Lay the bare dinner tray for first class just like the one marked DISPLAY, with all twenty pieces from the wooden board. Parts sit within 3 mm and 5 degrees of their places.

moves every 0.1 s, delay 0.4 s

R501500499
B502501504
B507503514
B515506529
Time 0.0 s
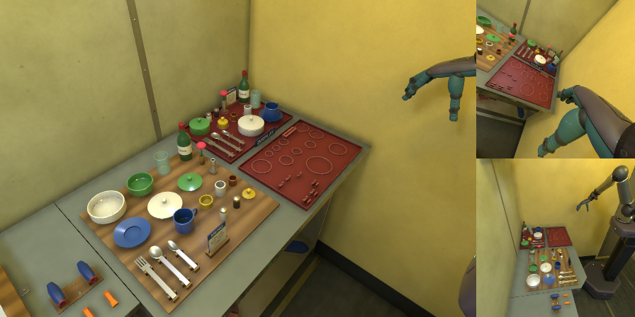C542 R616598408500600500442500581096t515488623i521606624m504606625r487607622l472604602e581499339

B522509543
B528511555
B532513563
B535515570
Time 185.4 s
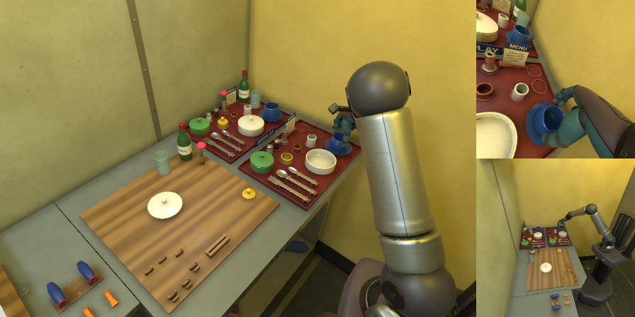C542 R589661459499600500498500600064t515507625i524586626m506587625r490540563l479539558e558564364

R429478484500489500500
R429480484500489500500
R428481483500488500500
R428481484500488500500
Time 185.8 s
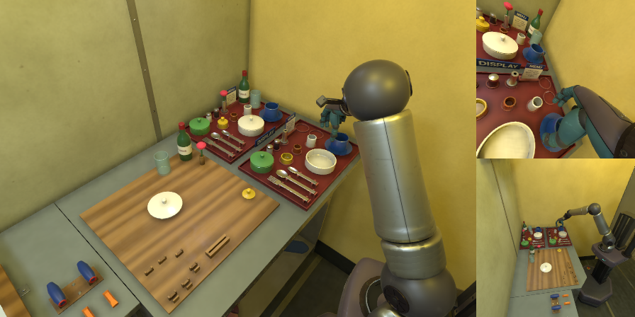C542 R574653456499600500489500599064t515507625i524586626m506587625r490540565l478538559e553560356

R427482484500488500500
R427482484500488500500e481501480
R427483484500488500500
R427484484500488500500
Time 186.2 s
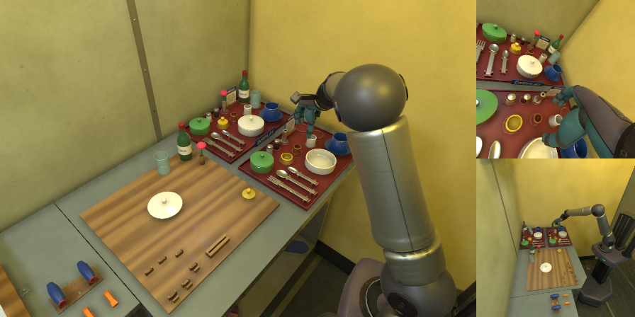C542 R551646451499600500477500597064t515507625i524586626m506587625r490540566l478539559e547558346

R427485484500489500500
R427485483500489500500
R427487483500488500500
R427487483500488501500
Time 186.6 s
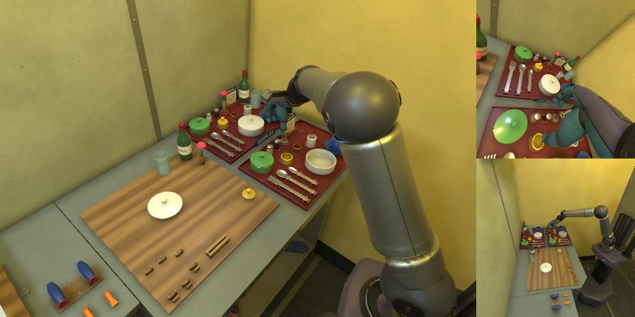C542 R527640446500600500464500593064t515507625i524586626m506587625r490540566l478539559e541558339

R427489484500488501500e478514496
R427490484500488500500
R426492484500488500500
R426494483500488500500
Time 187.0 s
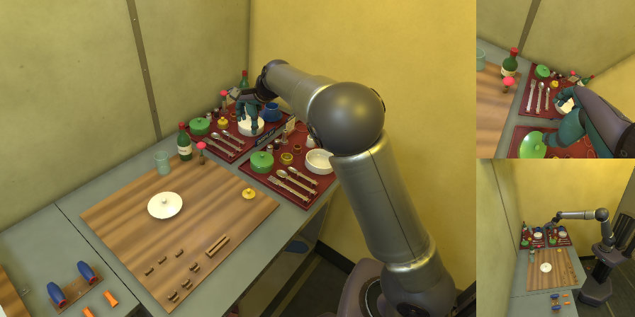C542 R504636441500600500453500588064t515507625i524586626m506587625r490540566l478539559e535559335

R426498484500488501500
R426503483500488501500
R429512484500489501500
R433523485500489500500
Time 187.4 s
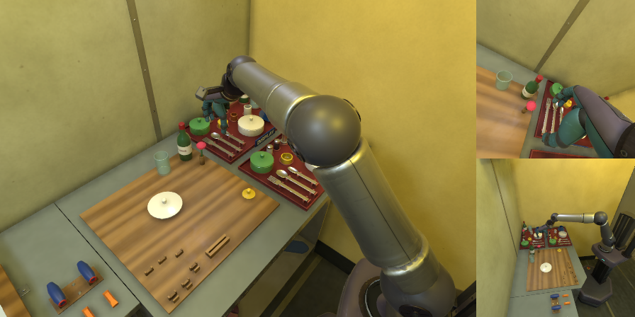C542 R480633436500600500441500581064t515507625i524586626m506587625r490540566l478539559e528564334

R444535488500491500500
R458544491500493500500e477532509
R474545494500496501500
R486539496
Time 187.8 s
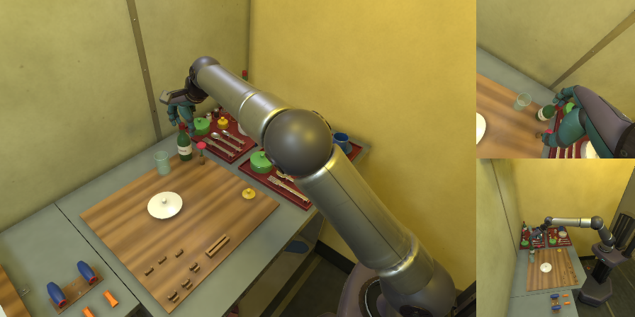C542 R456633431500600500431500573064t515507625i524586626m506587625r490540566l478539559e521572337

R495528498
R499516499
hold
hold
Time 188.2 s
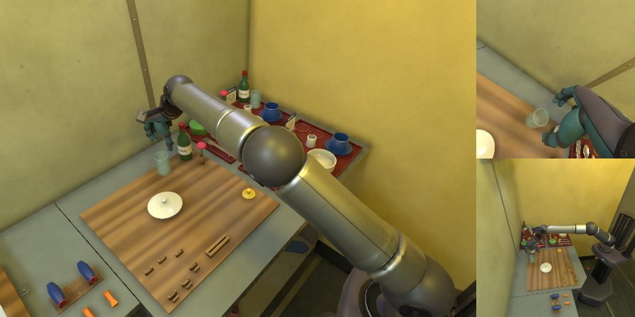C542 R440646428501600499425501567064t515507625i524586626m506587625r490540566l478539559e513581340

hold
hold
hold
hold
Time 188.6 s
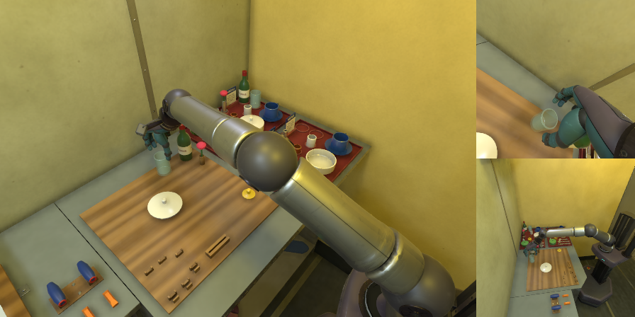C542 R439653427500600500425500566064t515507625i524586626m506587625r490540566l478539559e512584341

R502499501
hold
R502499501
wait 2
R501507500t500504500i500496500m500495500
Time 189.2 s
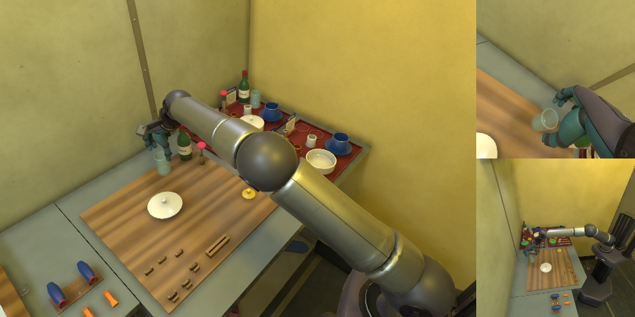C542 R439653427500600500425500566064t515507625i524586626m506587625r490540566l478539559e512584341

R501514500
R501518500t500504500i500495500m500495500
R501517500t500504500i500495500m500495500
R501511500t500504500i500495500m500495500
Rt500504500i500495500m500495500
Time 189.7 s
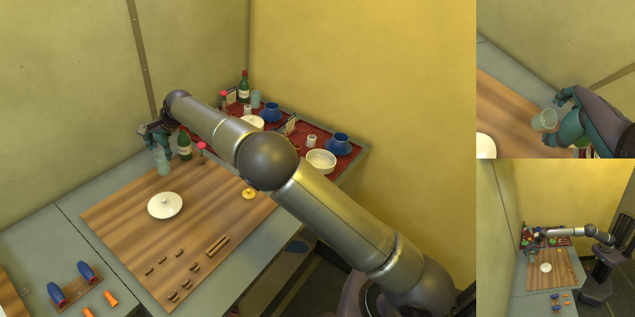C542 R439653428500600500425500566063t515508625i524585626m506585625r490540566l478539559e512584341

Rt500504500i500495500m500495500
Rt500504500i500495500m500495500
Rt500504500i500494500m500495500
Rt500501500i500494500m500495500
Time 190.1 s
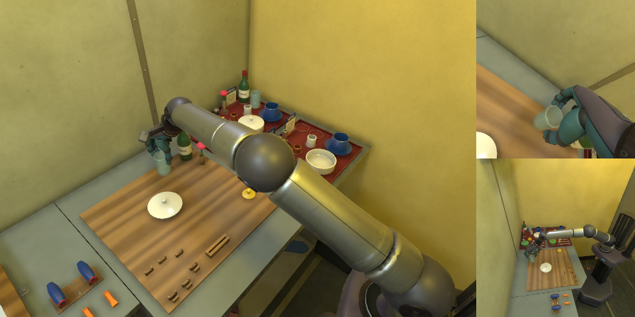C542 R439659428500600499425500566050t515513625i524579626m506578625r490540566l478539559e511585342

Rt500504499i500498499m500499499
Rt501510498i499497499m500498499r500500498l501501499
Rt501516498i499496499m500497499r500500497l501501497
R501498500t501514498i499494499m500495499r500500497
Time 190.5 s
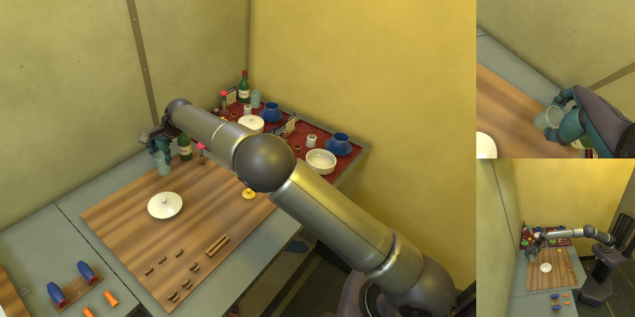C542 R439660428500600500425500566042t515516625i524573626m506573625r490540566l478539559e511586342

R501490500i499492499m500494499r500500497l501500497
R501479500t500508499i499493499m500495499r500500497
R502463500r500500497l500500498
R504450500t500509499r500500497l500500498
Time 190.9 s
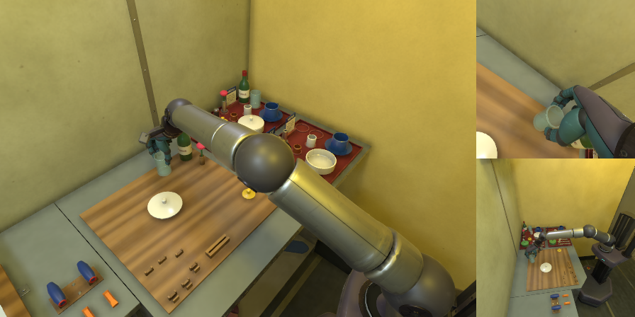C542 R439660428500600500425500566040t515518624i524573625m506572625r490540564l479539558e511586342

R507439502t500511499l500500498e510486497
R511432504t501513498m500495499r500501497l500501498e512485500
R518430507t501514497i499493498m500494498e515484502
R526431509l500501499e518482505
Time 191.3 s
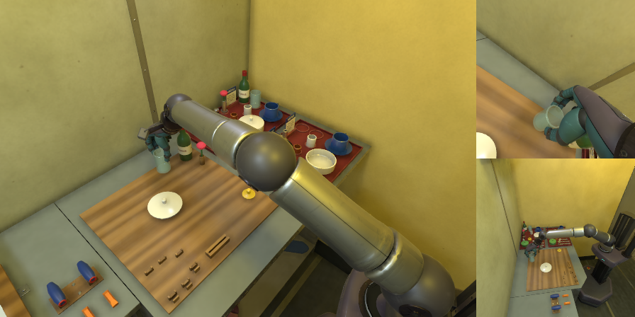C542 R439653428500600500425500566039t515518624i524572626m506572625r490540560l479539554e513583341

R537437513r499501499l500501499
R546445517
R556458521
R562469523r500502499
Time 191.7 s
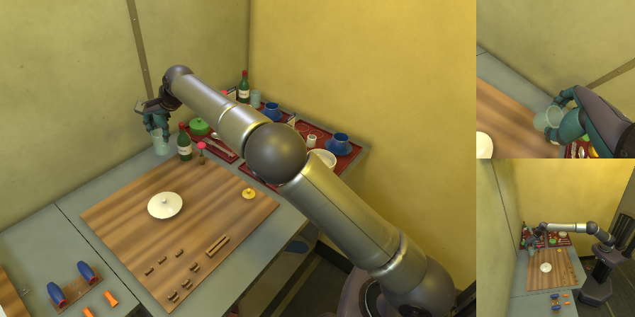C542 R442635429500600500425500566039t515518624i524573626m506572625r490541557l479540552e516579341

R567481525
R569489525
R570497526
R571503526e524488509
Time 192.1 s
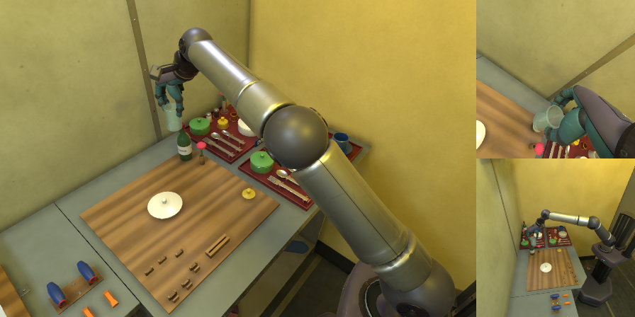C542 R454616434500600500425500566039t515518624i524572625m506572625r490542556l478541551e523572343

R571507526e522491511
R570510526e522494513
R570512525e522496516
R569515525
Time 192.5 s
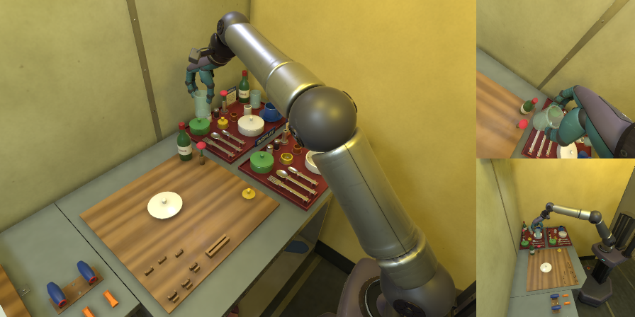C542 R476612442500600500425500566039t515518624i524572625m506572625r490543556l478541551e533565345

R569516525
R568517525
R569519525
R568521525
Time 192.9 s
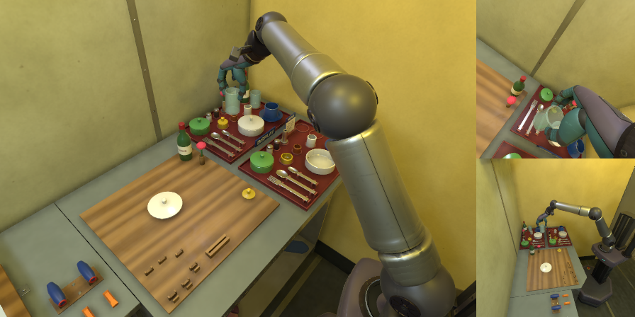C542 R501616452500600500425500566039t515518624i523572625m506572625r490543556l478541551e542562351

R567522524
R567523524
R566524524e522516530
R566526523
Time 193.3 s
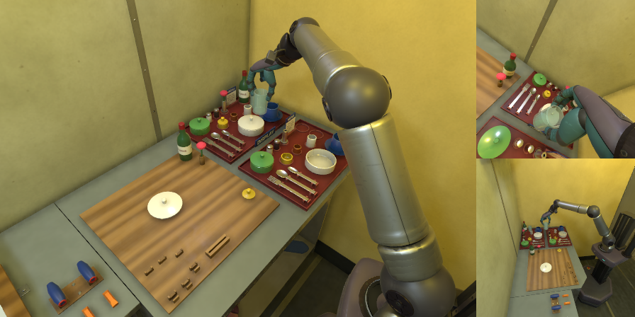C542 R520621459500600499425500566039t515518624i523572625m506572625r490543556l478541551e547563356

R565529523
R564531522501500500500
R561537521
R556541519
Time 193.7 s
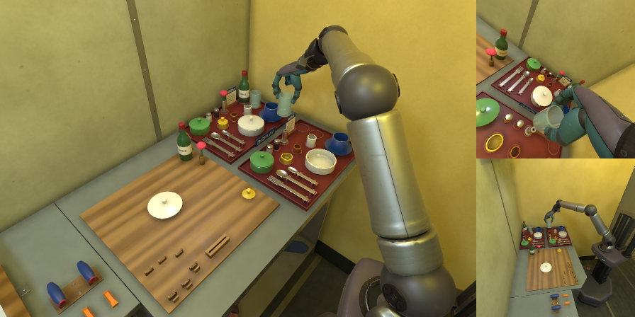C542 R541628467500600499425500566039t515518624i523572625m506572625r490543556l478541551e555566365

R545545516
R533546511
R520540506
R510532502
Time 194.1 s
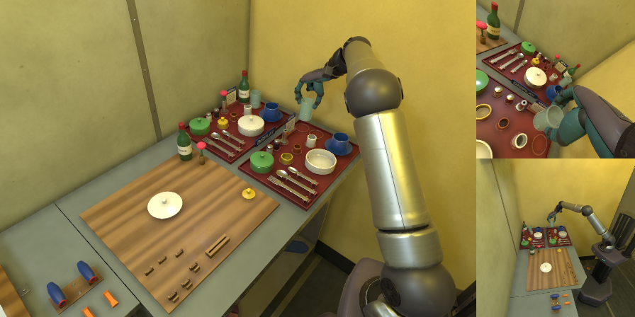C542 R561638475500600500425500566039t515518624i523572625m506572625r490543556l478541551e563573375

R504520500e500510507
R502510499
hold
hold
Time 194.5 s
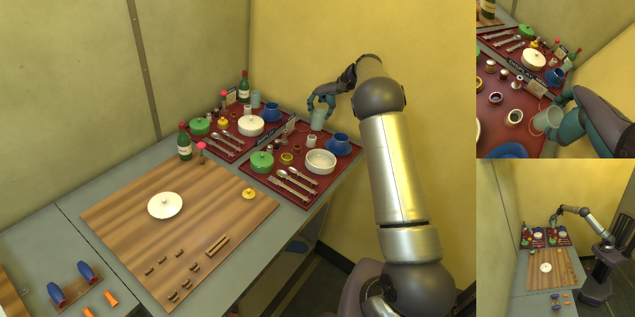C542 R573653480500600500425500566039t515518624i523572625m506572625r490543556l478541551e570581383

hold
hold
hold
R500499498
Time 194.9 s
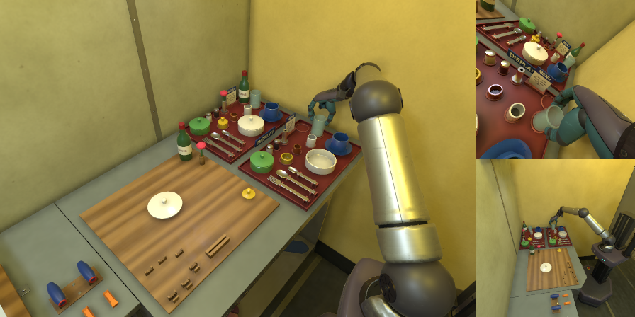C542 R574658480500600500425500566039t515518624i523572625m506572625r490543556l478541551e570583384

R499498498
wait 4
R501500499501500500500
R501502499502500499500
R501504499
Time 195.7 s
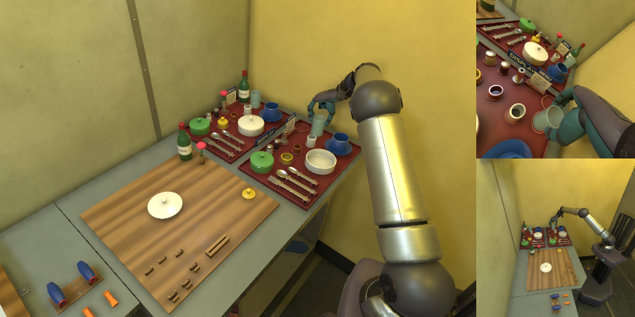C542 R574658480500600500425500566039t515518624i523572625m506572625r490543556l478541551e570583384

R500505499
R500505499
R500504499
hold
R501501499
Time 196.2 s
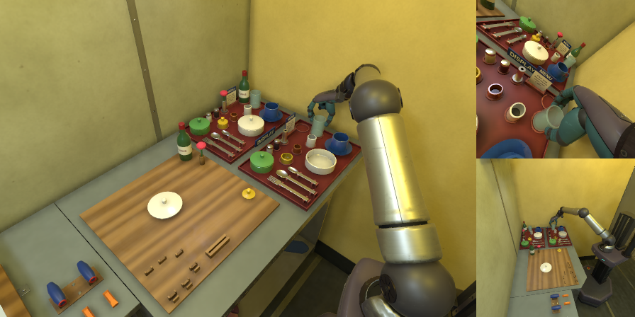C542 R574659480501600502425500566039t515518624i523572625m506572625r490543556l478541551e570583384

hold
hold
hold
hold
